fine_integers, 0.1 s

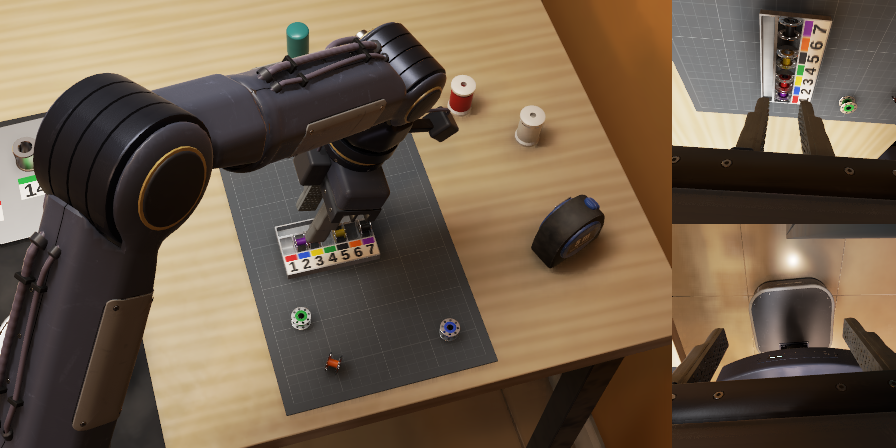R 377 19 215, 0 0 -100, 0 -100 0, 110. L 403 479 63, -32 3 -95, -10 -100 0, 27. Camera 207 -69 1042, 19 47 -86, 94 -35 2
37670,1918,21470,31399,-1,-34,11000,40337,47854,6256,-30778,1521,5142,2750

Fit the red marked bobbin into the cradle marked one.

37665,1915,21468,31409,-1,-19,11000,40324,47899,5800,-30778,1522,5146,2750
